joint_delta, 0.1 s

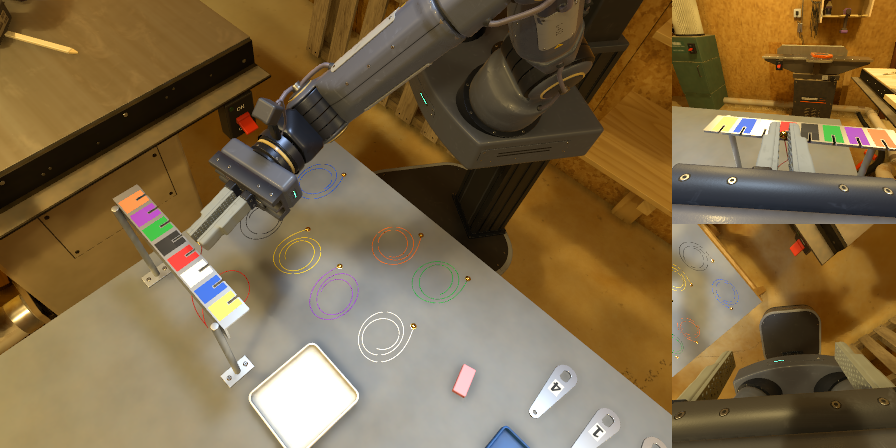R joints -54 27 -11 73 -10 95 44, 377 25 373, 0 0 -100, 0 -100 0, 110. L joints 12 34 1 106 -144 59 -42, 608 438 217, 74 65 -17, 65 -76 -8, 9. Torso joints 514. Camera 526 744 700, -14 -52 -84, -98 18 5

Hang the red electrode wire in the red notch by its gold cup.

L503507499480501486495499
